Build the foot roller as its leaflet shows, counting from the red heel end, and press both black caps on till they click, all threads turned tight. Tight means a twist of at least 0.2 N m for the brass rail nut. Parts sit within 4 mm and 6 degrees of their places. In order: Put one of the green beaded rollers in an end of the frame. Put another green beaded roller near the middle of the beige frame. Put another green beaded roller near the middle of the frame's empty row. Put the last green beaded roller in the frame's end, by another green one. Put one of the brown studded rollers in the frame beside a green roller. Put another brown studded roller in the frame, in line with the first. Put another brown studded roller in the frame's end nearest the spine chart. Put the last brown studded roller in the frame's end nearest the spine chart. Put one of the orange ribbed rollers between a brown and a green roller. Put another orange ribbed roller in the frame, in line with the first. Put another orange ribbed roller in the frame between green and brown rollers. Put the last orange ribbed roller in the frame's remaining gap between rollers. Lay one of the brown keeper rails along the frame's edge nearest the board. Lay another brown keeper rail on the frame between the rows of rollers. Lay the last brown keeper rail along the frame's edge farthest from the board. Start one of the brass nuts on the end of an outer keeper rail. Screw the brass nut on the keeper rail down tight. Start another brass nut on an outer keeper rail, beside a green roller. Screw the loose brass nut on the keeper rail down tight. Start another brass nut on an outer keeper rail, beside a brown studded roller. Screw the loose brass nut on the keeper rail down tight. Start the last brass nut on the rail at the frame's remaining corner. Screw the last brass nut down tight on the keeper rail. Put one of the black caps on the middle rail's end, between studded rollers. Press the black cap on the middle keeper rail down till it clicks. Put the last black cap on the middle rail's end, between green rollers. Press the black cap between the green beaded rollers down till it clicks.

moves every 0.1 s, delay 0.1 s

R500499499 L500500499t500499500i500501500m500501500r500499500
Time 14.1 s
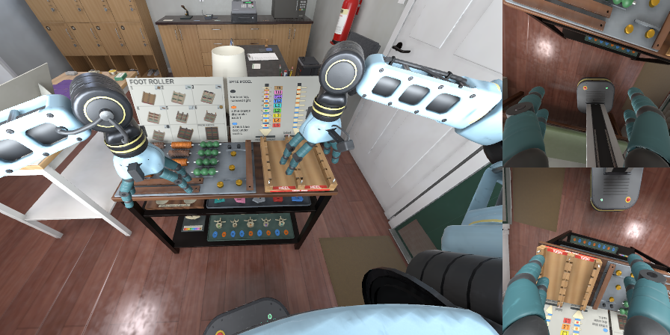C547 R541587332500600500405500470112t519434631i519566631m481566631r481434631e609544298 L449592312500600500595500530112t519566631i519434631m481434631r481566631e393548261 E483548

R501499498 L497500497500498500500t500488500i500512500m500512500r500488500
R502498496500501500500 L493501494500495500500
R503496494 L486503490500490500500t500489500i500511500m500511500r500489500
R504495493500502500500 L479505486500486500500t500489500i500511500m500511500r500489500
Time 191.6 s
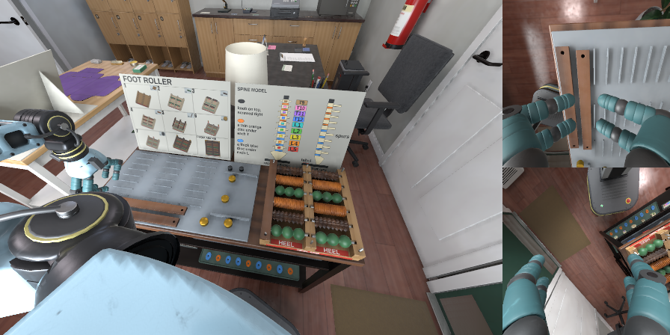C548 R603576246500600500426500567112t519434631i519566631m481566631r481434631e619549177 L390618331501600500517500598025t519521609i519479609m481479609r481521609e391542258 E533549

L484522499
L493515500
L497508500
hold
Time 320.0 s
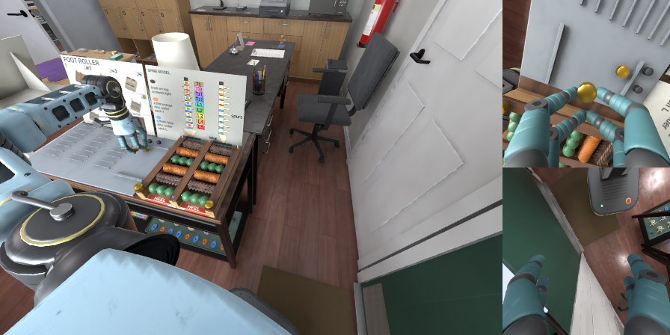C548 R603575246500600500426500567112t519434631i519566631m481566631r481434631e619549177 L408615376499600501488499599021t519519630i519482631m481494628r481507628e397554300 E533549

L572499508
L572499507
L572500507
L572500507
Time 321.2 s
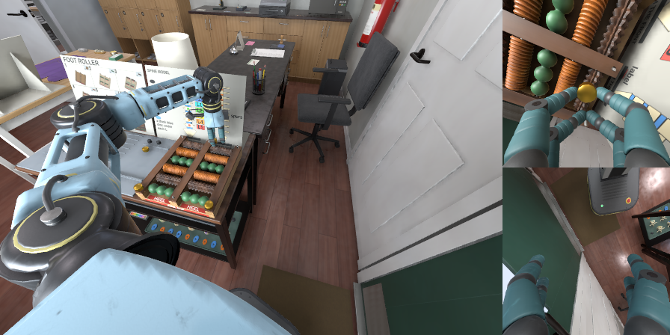C548 R603575246500600500426500567112t519434631i519566631m481566631r481434631e619549176 L478615385500600500487500599021t519519630i519482631m481494628r481507628e428560330 E533549

L554499505
L540499504501499500500
L526499502
L514499501
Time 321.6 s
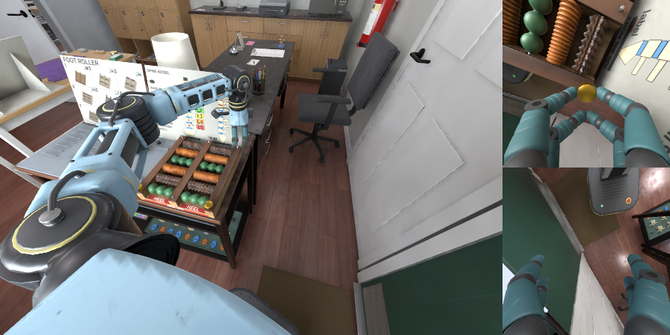C548 R603576246500600500426500567112t519434631i519566631m481566631r481434631e618549176 L496615387499600500487500599021t519519630i519482631m481494628r481507628e440561334 E533549

hold
hold
L500500499
hold
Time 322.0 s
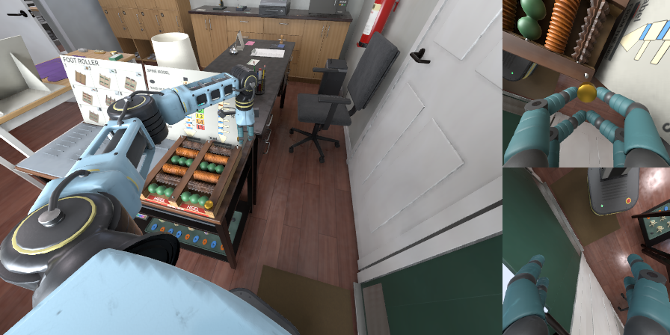C548 R603575246500600500426500567112t519434631i519566631m481566631r481434631e619549176 L498616387500600501487499599021t519519630i519482631m481494628r481507628e442561334 E533549

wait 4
L499499499
hold
hold
L499499499
Lt500492498i500515494
hold
hold
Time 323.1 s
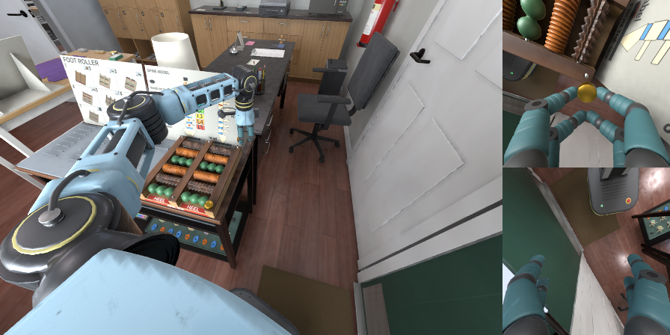C548 R603575246500600500426500567112t519434631i519566631m481566631r481434631e618549176 L497616387500600501487499599021t519520631i519482631m481494628r481507628e442561334 E533549

hold
L495504498
L491509498
L489511497
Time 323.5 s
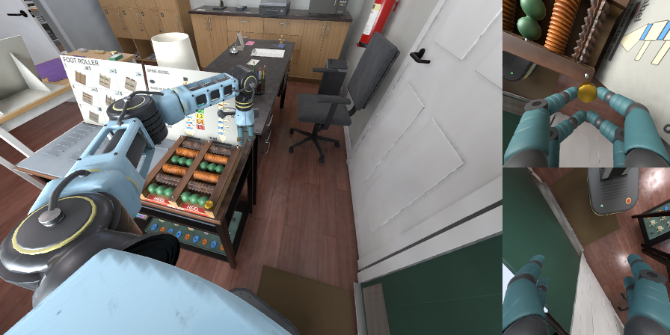C548 R603576246500600500426500567112t519434631i519566631m481566631r481434631e618549176 L497616387500600501487499599021t519520631i519483631m481494628r481507628e440562334 E533549

L491509498
L494507498
L497505499
L499505499
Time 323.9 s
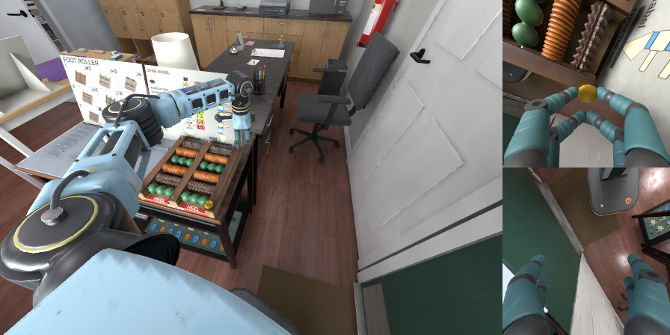C548 R603575246500600500426500567112t519434631i519566631m481566631r481434631e619549176 L494620387500600501487499599021t519520631i519483631m481494628r481507628e439563333 E533549

L500506499
L500507499
L500507499
L499505499
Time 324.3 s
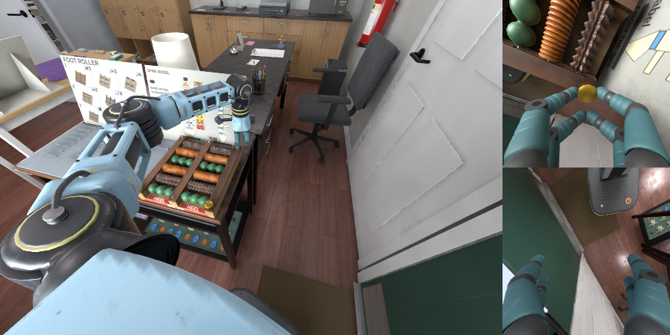C548 R603575246500600500426500567112t519434631i519566631m481566631r481434631e619549176 L494622387500600501487499599021t519520631i519483631m481494628r481507628e439563333 E533549

L499503499
hold
hold
Lt500489497i500516494m500508497r500493497
L499501499500503500500t500486495i500521491m500513494r500488494
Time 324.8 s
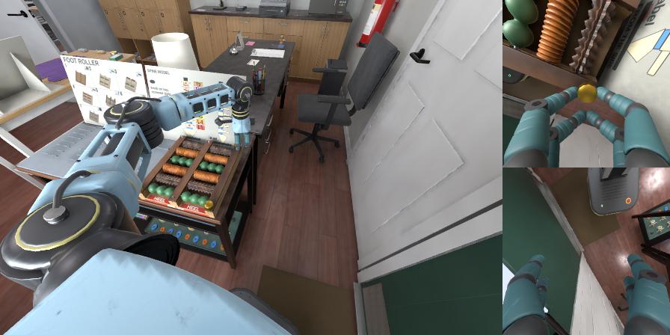C548 R603576246500600500426500567112t519434631i519566631m481566631r481434631e618549176 L494623387500600501487499599021t519520631i519483631m481495628r481507628e439564333 E533549

L499501497500513500500t500485495i500522490m500513493r500487493
L499500495500527499500t500486495r500488494
L498500492500544499500i500521491m500511494
L496500490499558500500
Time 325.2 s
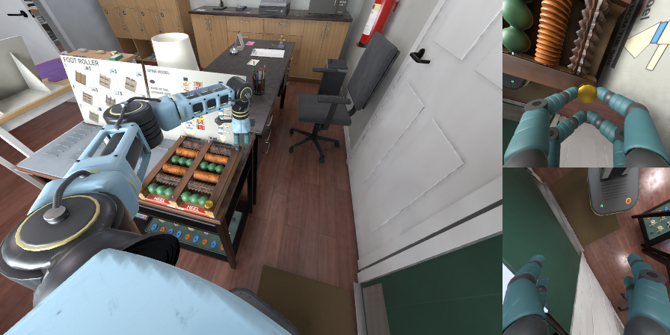C548 R603576246500600500426500567112t519434631i519566631m481566631r481434631e618549176 L494623386500600501506499600020t519519631i519483631m481495628r481507628e438564333 E533549

L494500489499566500500
L492500490499569500500
L490501491500570499500e487496496
L488500493500571499500
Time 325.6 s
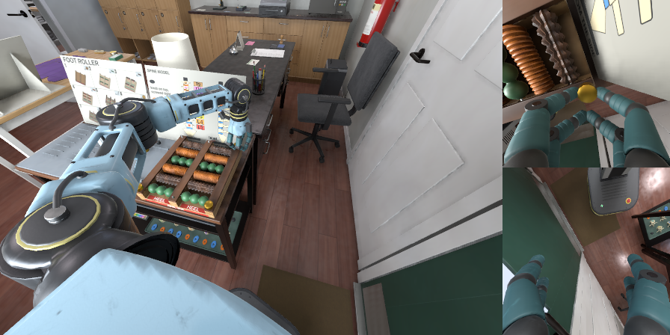C548 R603576246500600500426500567112t519434631i519566631m481566631r481434631e618549176 L492623383500600500579499561020t519519631i519483631m481495628r481507628e434563332 E533549

L487501495500571500500
L487500498499571500500
L487500501499570500500
L487500503499570501500
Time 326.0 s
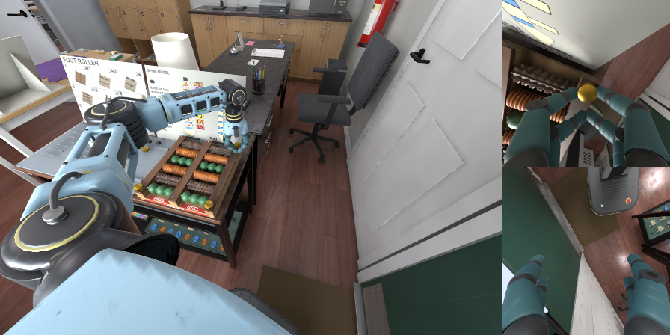C548 R603575246500600500426500567112t519434631i519566631m481566631r481434631e618549176 L488623382501600500600499492020t519520631i519483631m481495628r481507628e431562331 E533549

L489500506497570503500
L491499508494571505500
L493499510493571508500
L496499510494571511500
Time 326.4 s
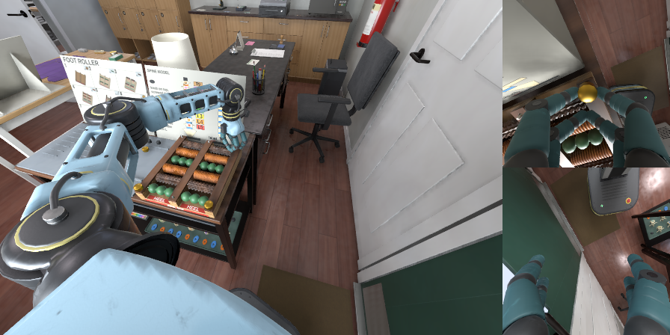C548 R603575246500600500426500567112t519434631i519566631m481566631r481434631e618549176 L485623384496600497562500421020t519520631i519483631m481495628r481507628e434562332 E533549

L498499510497570512500e521494507
L500498510499568513500
L502498508501559513500
L502498505502547512500
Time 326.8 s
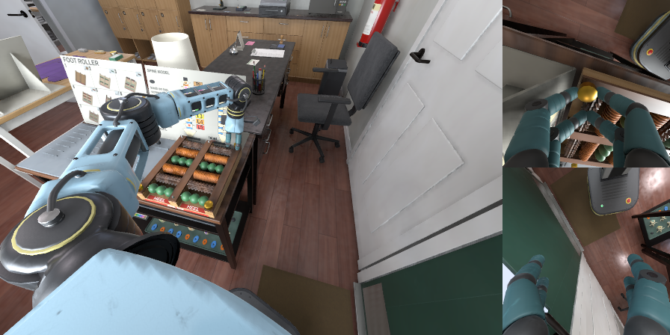C548 R603575246500600500426500567112t519434631i519566631m481566631r481434631e618549176 L485622388480598505478500403020t519519631i519483631m481495628r481507628e439560334 E533549

L502499503502531508500
L500500501502518504500
L499500501501509501500
hold
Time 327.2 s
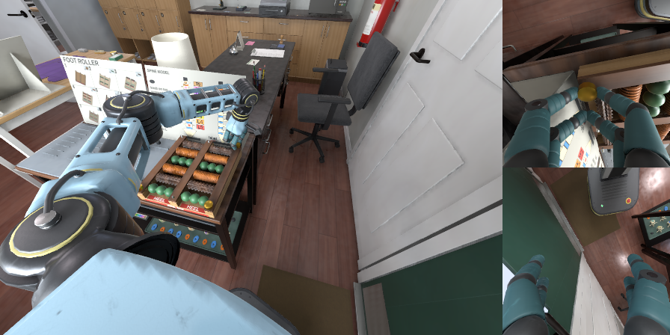C548 R603575246500600500426500567112t519434631i519566631m481566631r481434631e618549176 L485622389476596513451499413020t519519630i519483631m481495628r481507628e439560334 E533549

hold
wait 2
Lt500493498i500511496m500506497r500494497
Lt500499500i500499500m500501500r500501500
Lt500502500i500498500m500498500r500502500
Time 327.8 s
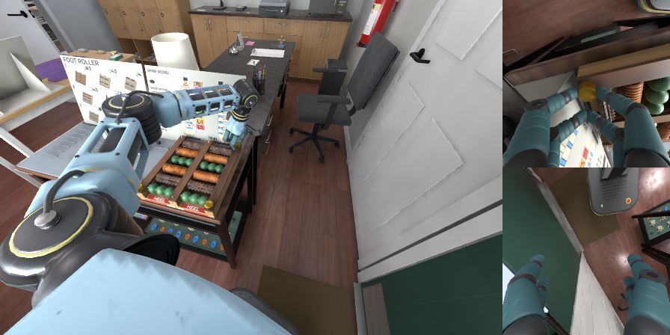C548 R603575246500600500426500567112t519434631i519566631m481566631r481434631e618549176 L486622389476596513449499414021t519520631i519482631m481495628r481507628e439560334 E533549

Lt500504500i500496500m500496500r500504500
L499500500500499500500t500507500i500494500m500486501r500511501
L501500499500497499500t499507500m500485502r500513502
L504500496498486495500t499502500m500487502r500511502
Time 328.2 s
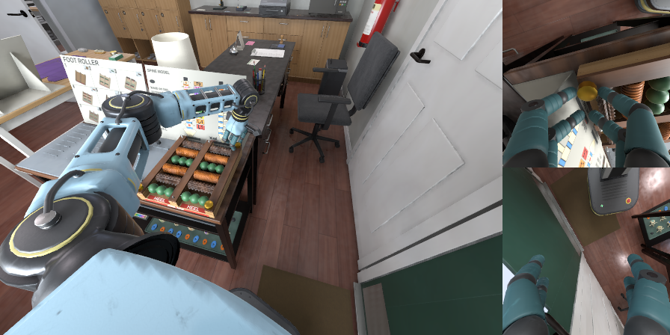C548 R603575246500600500426500567112t519434631i519566631m481566631r481434631e619549176 L486622389476596513452499412035t519527631i519476631m481482630r481518630e440560334 E533549

L507500493496473490500t500498500m500492501r500507501
L503501492496456486500t500497500m500495501r500504501
L497502493498442484500r500503501
L492502491501433484500
